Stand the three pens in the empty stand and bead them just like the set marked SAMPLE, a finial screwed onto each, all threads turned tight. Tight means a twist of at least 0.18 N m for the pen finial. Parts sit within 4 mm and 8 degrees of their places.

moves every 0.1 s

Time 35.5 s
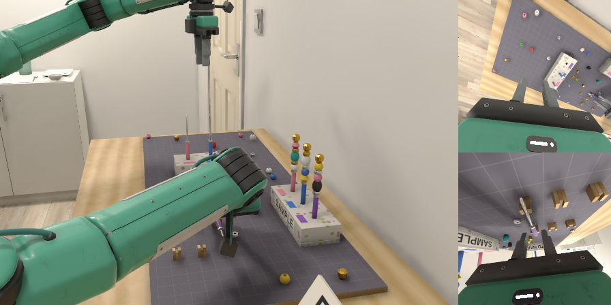C521 R494601427485571569402500479030e441558319 L480542542499600499548500413032e396506577

R499509500
R499505500
R499503500
R499502500
hold
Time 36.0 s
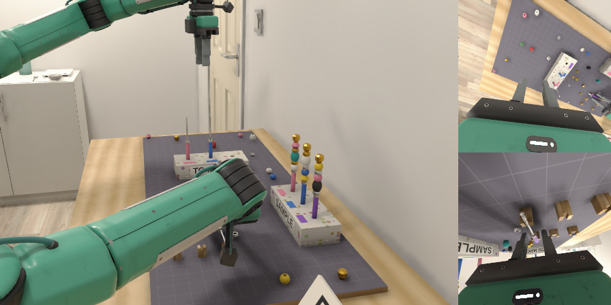C521 R494604427485571569402500479030e440560319 L480542542499600499548500413032e396506577

hold
R499499500500499500470
hold
hold
hold
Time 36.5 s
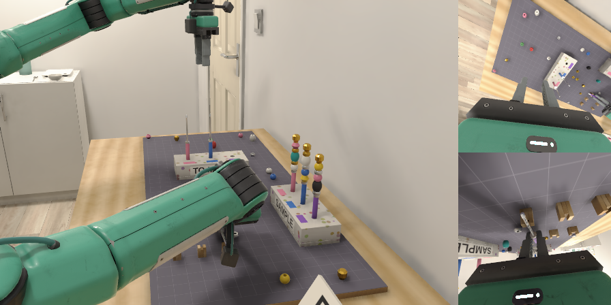C521 R494604427485571568402500479009e440560319 L480542542499600499548500413032e396506577

hold
hold
R499490502499501500500
R500482504498503500500
R501480508496508499500e506485503
R502484511494513499500e507483504
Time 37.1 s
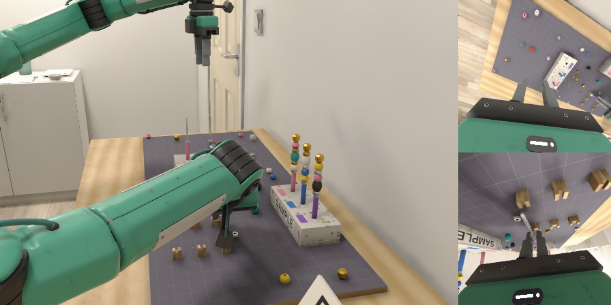C521 R494598429491574566401499487009e442556319 L480542542499600499548500413032e396506577

R503488513493516499500e508483506
R503490514493517500500
R503491514492518500500
R503492514492518500500
R502493515492517501500
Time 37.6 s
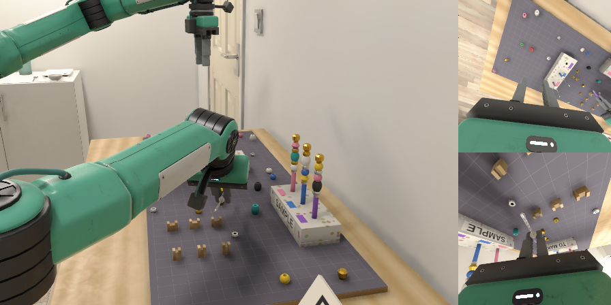C521 R496594437511583555402500519009e446547324 L480542542499600499548500413032e396506577

R501494514492517502500
R502493515492518502500
R502493514493518503500
R501493514493517503500
R501494514493518504500
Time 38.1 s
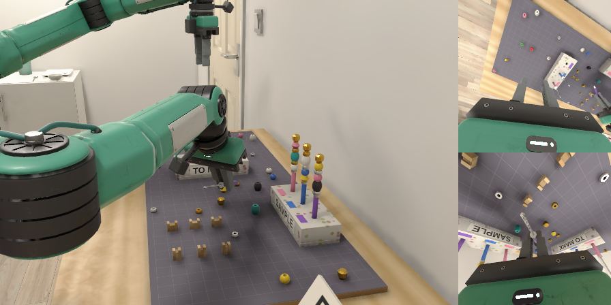C521 R498591445522590537413501550009e453540335 L480542542499600499548500413032e396506577

R501494514493518504500
R500494514494517504500
R500494514494517505500
R500495515494517506500
R500494515494517506500
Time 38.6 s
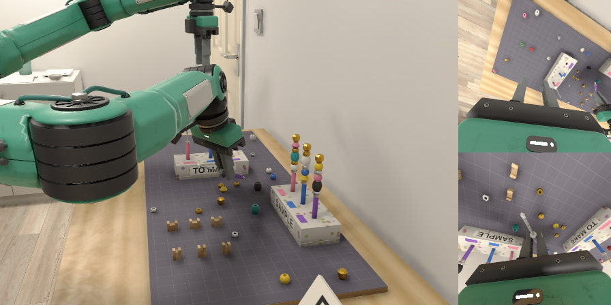C521 R499588453522596519434500575009e459535351 L480542542499600499548500413032e396506577

R499495515495518506500
R499495515496518506500
R499495515496517506500
R499495515496517506500
R499496515497517507500
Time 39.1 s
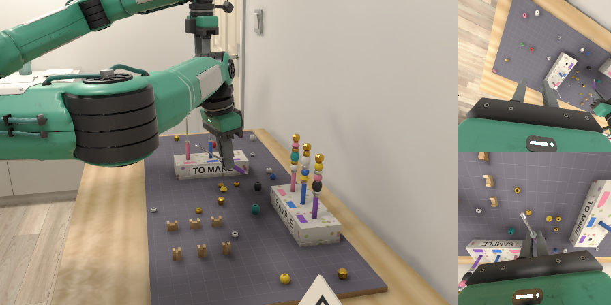C521 R499586460515599506458501591009e463531368 L480542542499600499548500413032e396506577

R499496516498517507500e502496531
R498496516498517507500
R498496516498517508500
R498496516499517508500
R499496517500518508500
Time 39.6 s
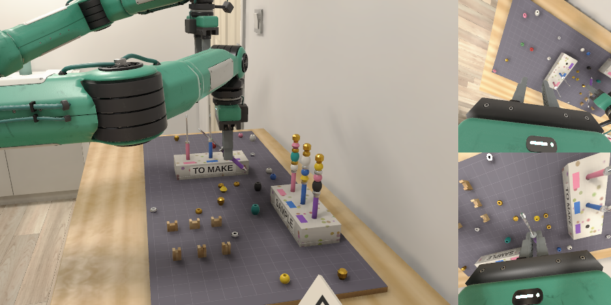C521 R499584471500600499493501600009e463530383 L480542542499600499548500413032e396506577

R499496517500518508500
R498497517500517508500
R498497517501517507500
R498497518502517507500
R499497518502517507500
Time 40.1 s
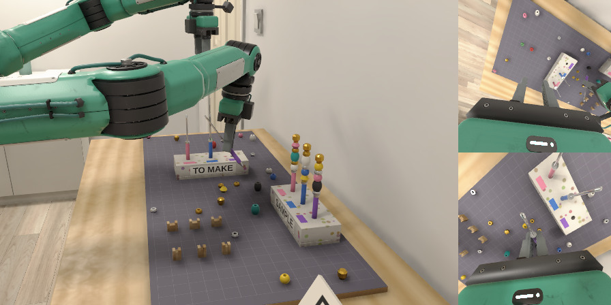C521 R498583481486599503525501597009e462532396 L480542542499600499548500413032e396506577

R499497518503517507500
R499497518503518507500
R499497518504518507500
R499497519504517507500
R500498518504517507500
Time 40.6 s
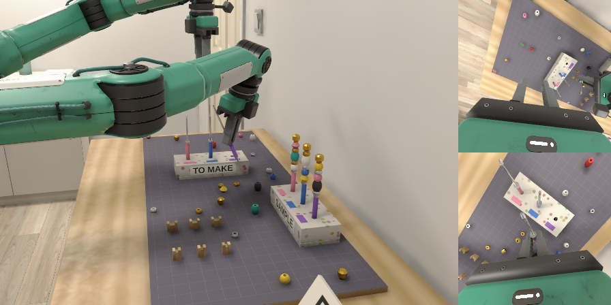C521 R498582491476596515555501583009e460534404 L480542542499600499548500413032e396506577

R499497519505517506500
R500497519506517506500
R500497519506517506500
R500498520506518505500
R501497519506518504500
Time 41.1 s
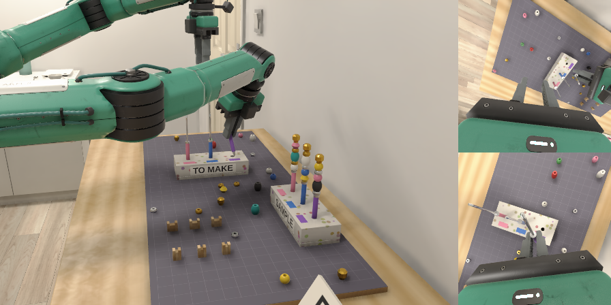C521 R499581503474591533579500561009e459537408 L480542542499600499548500413032e396506577

R501497519507517504500
R501497518507516504500
R501497515506513503500
R500497512505510502500
R500498506
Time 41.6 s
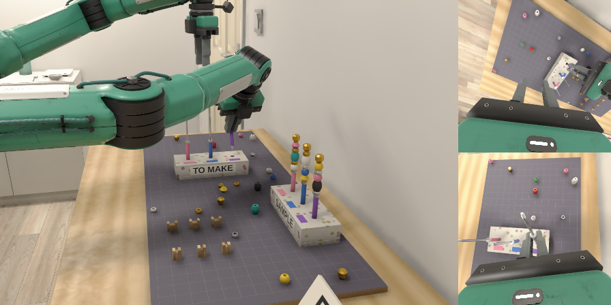C521 R500580512479585548591500541009e459540408 L480542542499600499548500413032e396506577

hold
R499499499500500500500
hold
hold
R499501498
R499503497
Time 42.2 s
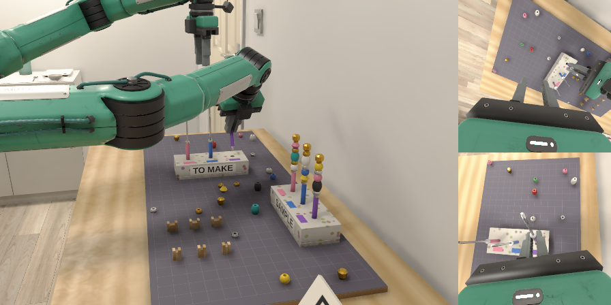C521 R500581512479585548591500540009e459540408 L480542542499600499548500413032e396506577

R498505497
R498505497
R499505497
R499504497
R499504497
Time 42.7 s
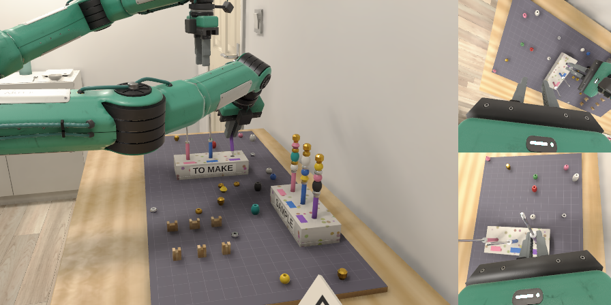C521 R500584511479585548591500540009e459542407 L480542542499600499548500413032e396506577

R499504497499500500500
R499505497
R499505498
R499504497
R499503497
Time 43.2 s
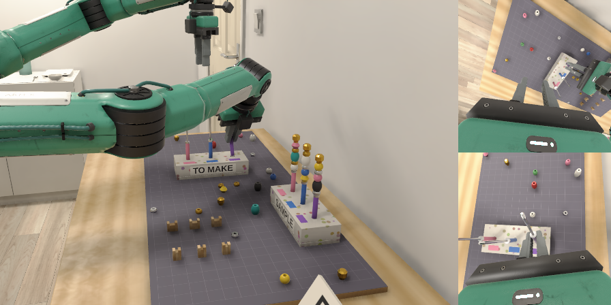C521 R500587510479586547591500540009e459543407 L480542542499600499548500413032e396506577

hold
R499500499
R499500500502500501500
R498500500503500502500
R499500498505500502500
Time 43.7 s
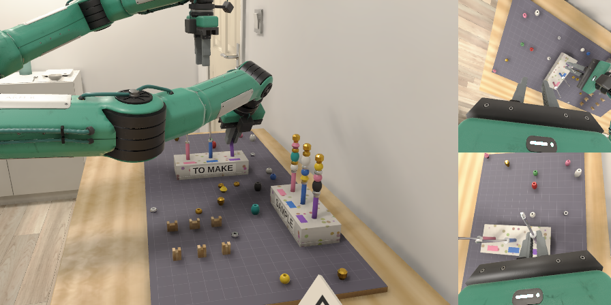C521 R500588510477584549591501540009e459545406 L480542542499600499548500413032e396506577

R500500497507500503500
R500501497508500503500
R500502497507500503500
R499502497507500503500
R500502496506500502500
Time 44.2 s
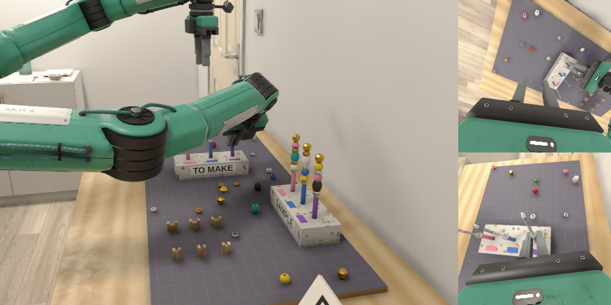C521 R501589509473575560591500541009e460550401 L480542542499600499548500413032e396506577

R500503497505501502500
R500503497504501502500
R499503497503500501500
R499503497
R499502498
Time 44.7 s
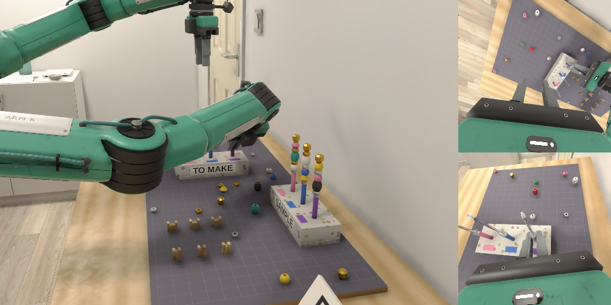C521 R501591508472572564592500540009e460554398 L480542542499600499548500413032e396506577

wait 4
R500499498
R500499497
hold
hold
R499499497500500500523 L504507497
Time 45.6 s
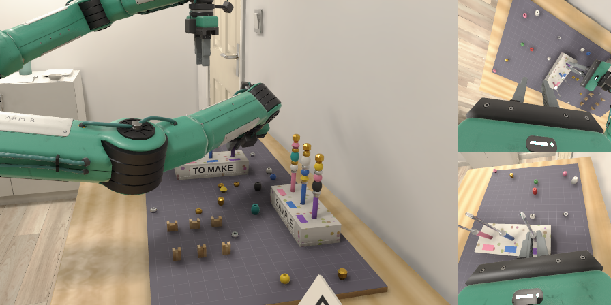C521 R501592508472571564592500540009e460555398 L480542542499600499548500413032e396506577

L511517496
L520529494
R500499497 L526537493
R503497489498500499500 L528542492
R506494477496499498500 L528543492
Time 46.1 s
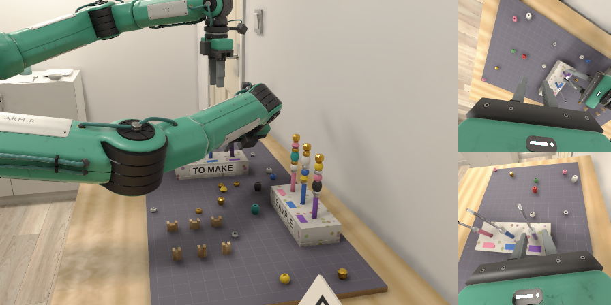C521 R502591506472572563592500540032e460554396 L492559540499600499548500412032e405513572

R505493461492498496500 L528542491e524519481
R503494447488497494500 L528542492e525518478
R500494440485497493500 L529542492501500499500
R497496439485497493500 L529543492
R495497440485496493500 L529543492
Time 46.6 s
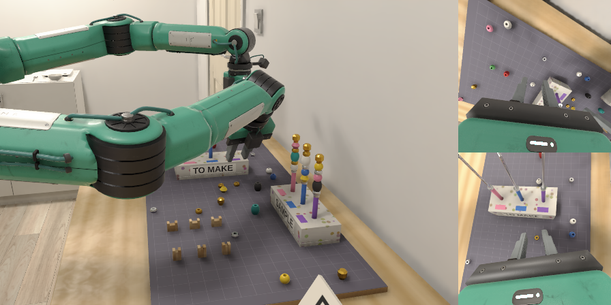C521 R503589479478587545590500544032e463546377 L507583536499600500548500412032e417524561

R494497440485496493500 L527541493
R494497440485496493500 L521532494
R494497439485496492500 L514522496
R494496439485497492500 L507509498
R494496442486497492500 L501502499500500499500
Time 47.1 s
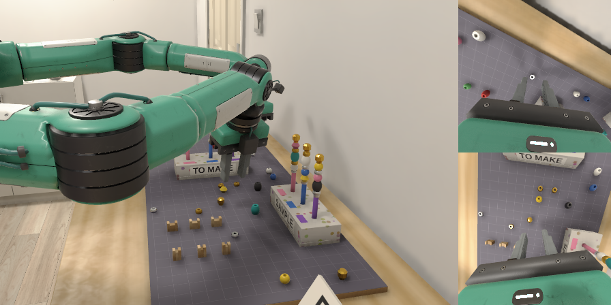C521 R501588447489598519587500550032e461537355 L518599533499600500548500412032e426534550

R495497453489497494500
R496498468492498496500
R498498484
R499499495
R500499499499500500500
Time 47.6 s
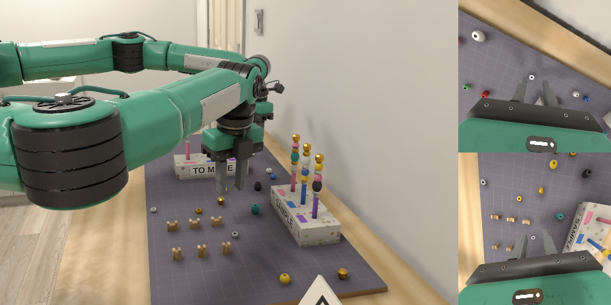C521 R500587432495600507585500552032e458533346 L518598533500600500548500412032e426534550

R499499500
hold
hold
R499499501
R499499502 L498499501
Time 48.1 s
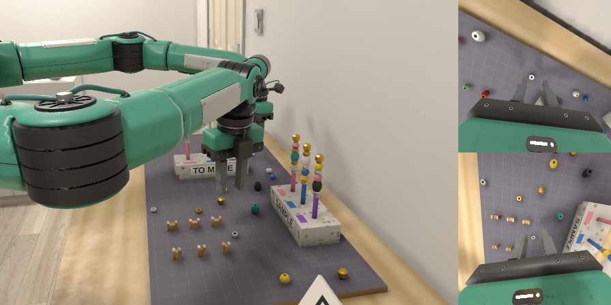C521 R500587432495600506585501552032e458533347 L518598533500600500548500412032e426533550

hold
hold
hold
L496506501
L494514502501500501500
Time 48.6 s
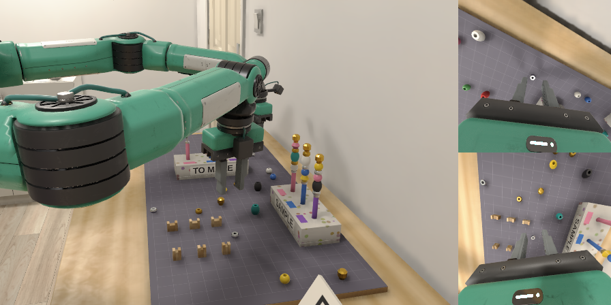C521 R500587432495600506585501552032e458533347 L517600534500600500548500412032e425534551

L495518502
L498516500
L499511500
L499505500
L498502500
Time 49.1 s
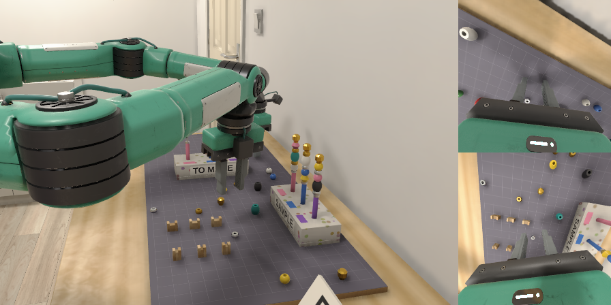C521 R500587433495600506585501552032e458533347 L516607534499600501548501412032e425537550

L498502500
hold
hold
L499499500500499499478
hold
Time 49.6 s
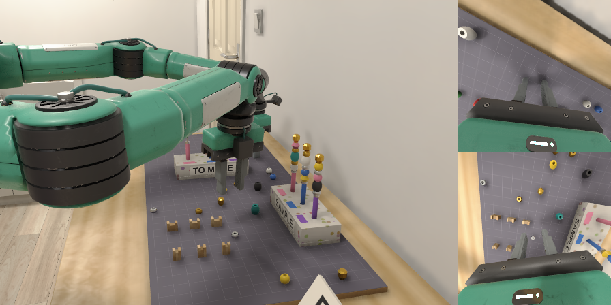C521 R500587433495600506585501552032e458533347 L516608534500600501549501413017e425538551

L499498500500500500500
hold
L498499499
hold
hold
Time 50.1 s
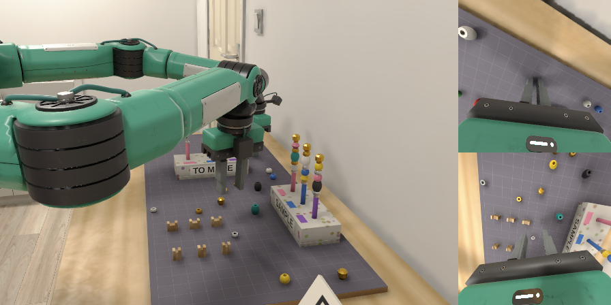C521 R500587433495600506585501552032e458533347 L516608534499600501549501413009e425538551

hold
L491495497500500500523
L481490493
L469483490
L462480487
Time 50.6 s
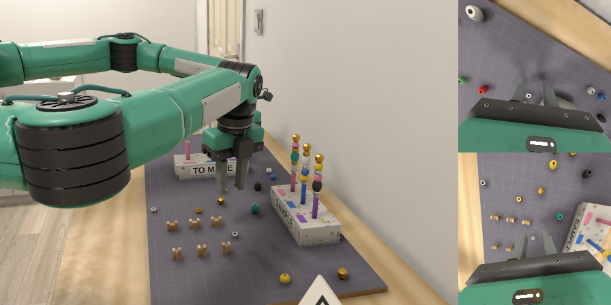C521 R500587433495600506585501552032e458533347 L507603531500600501549501413032e420534558

L466482488
L476488491
L488494495e496495504
L496497498
hold
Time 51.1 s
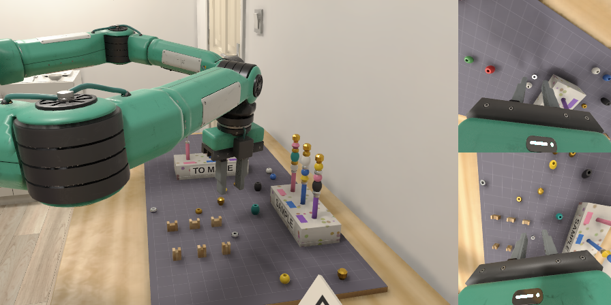C521 R500587433495600506586501552032e458533347 L499599528500600501549501413032e414530566

hold
hold
hold
L499507499
L499515499
L499517500
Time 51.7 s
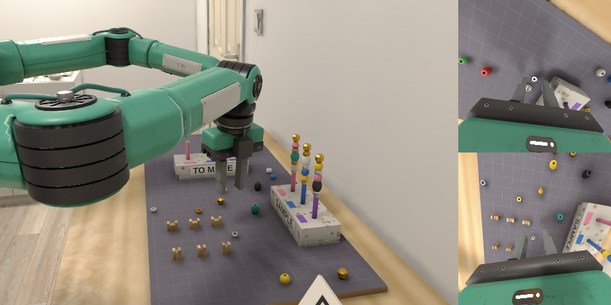C521 R500587433495600506585501552032e458533347 L499603528499600501549501413032e415531565

L499514500
L499509500
L499505500
L499502499
L499501499
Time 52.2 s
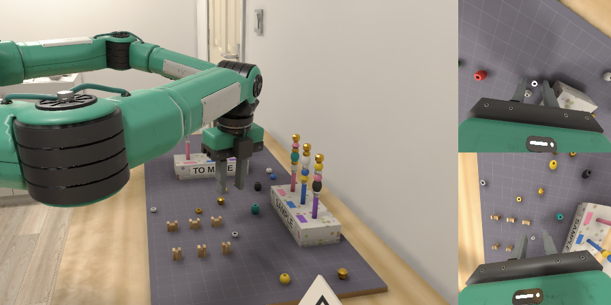C521 R500587433495600506585501552032e458533347 L499607528499600501549501413032e415534565

L499500500
L499500500500500500477
hold
hold
hold
hold
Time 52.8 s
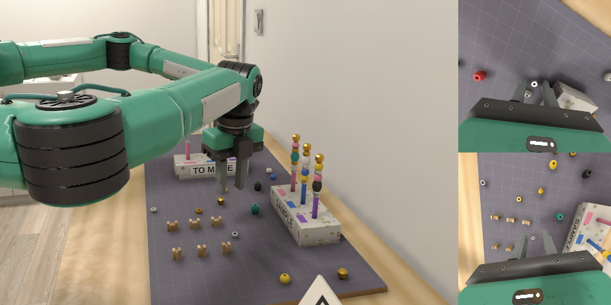C521 R500587433495600506585501552032e458533347 L499608528499600501549501413026e415534565

hold
hold
hold
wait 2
L501489501
L505477503
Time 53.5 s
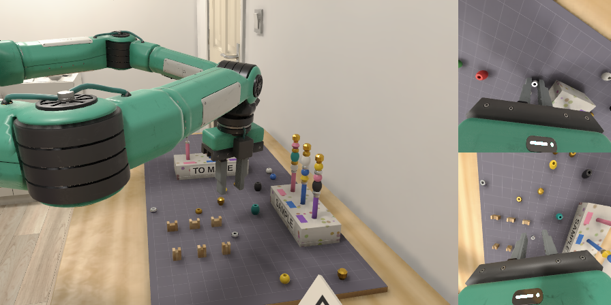C521 R500587433495600506585501552032e458533347 L500605528499600501549501413014e415534565

L507462503
L507452502
L505446498
L502445494e504475490
L499448486e504475488
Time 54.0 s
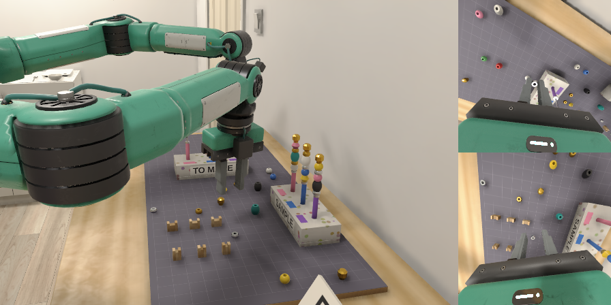C521 R500587433495600506585501552032e458533347 L503579527499600501549501413014e416523562

L497452477e505478486
L496459466e510482481
L496465461e511484479
L496477465e510489481
L497486474
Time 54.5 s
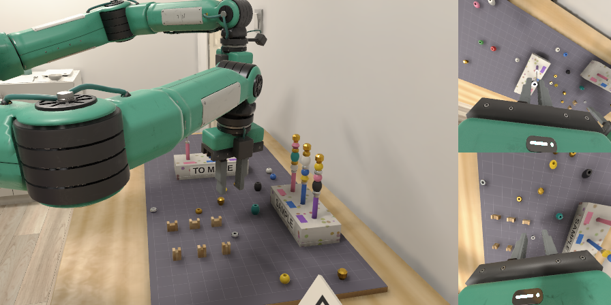C521 R500587432495600506585501552032e458533347 L502561510499600501549501413014e419512555

L498493487
hold
hold
hold
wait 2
L499500500
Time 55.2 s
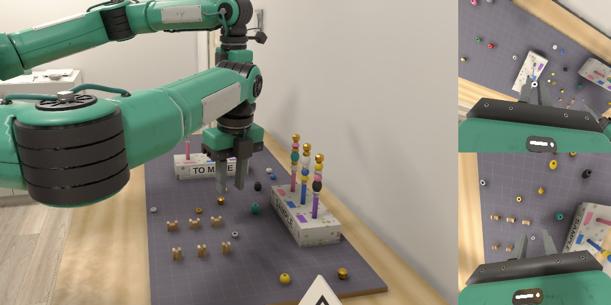C521 R500587433495600506585501552032e458533347 L502560508499600501549501413014e420511553

hold
hold
hold
L496503502
L494508503
L495512503
